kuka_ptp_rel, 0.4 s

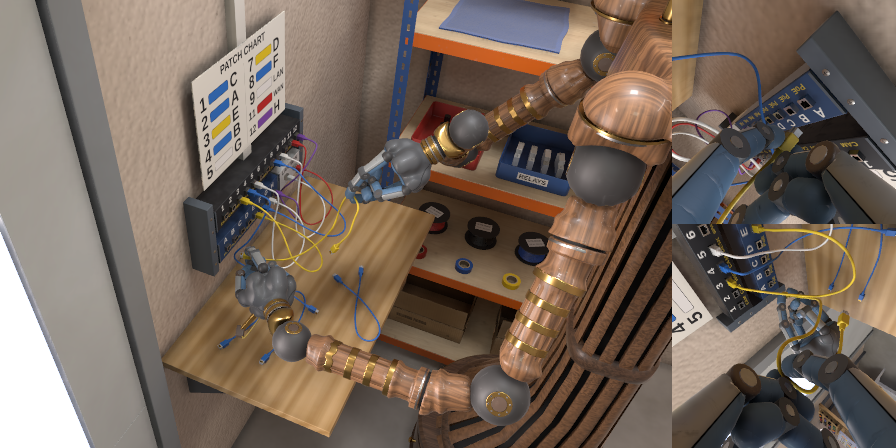R joints 8 39 -73 134 -1 -102 -56, 543 192 400, 72 40 -56, -58 79 -18, 0, tips 0 21 146, 9 1 179, 0 -24 104, -11 1 179. L joints 85 35 -87 89 -62 45 7, 754 299 219, 68 -73 -8, 73 69 -3, 0, tips 0 -21 149, 14 1 181, 0 24 105, -12 0 181. Torso joints 484. Base. Camera 266 1226 1254, 22 -72 -66, -94 -34 5

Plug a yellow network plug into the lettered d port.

R: SET_thumb({thumb_x 0.0, thumb_y 0.4, thumb_z 2.0})
L: PTP_REL {A1 -2.22, A2 -0.44, A3 1.72, A4 -1.60, A5 0.99, A6 -0.15, A7 -1.61}
